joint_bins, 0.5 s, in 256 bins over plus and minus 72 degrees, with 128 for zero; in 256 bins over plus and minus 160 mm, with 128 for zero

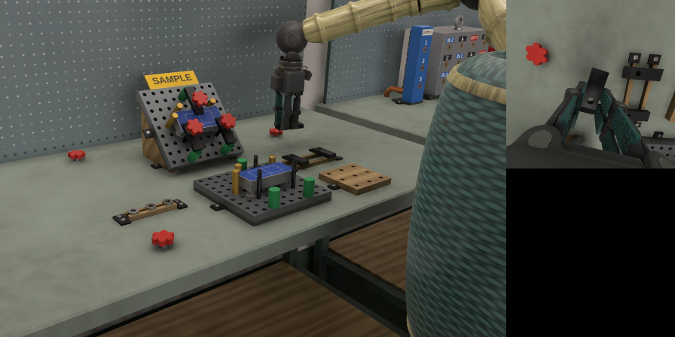R joints 127 34 48 98 -60 -69 -30, 776 -180 86, 0 1 -100, -97 23 0, 26. Torso joints 487. Base. Camera -259 804 489, 71 -60 -36, -63 -77 3

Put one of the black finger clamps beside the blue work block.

127 126 136 136 125 126 105 0 128 128 128 128
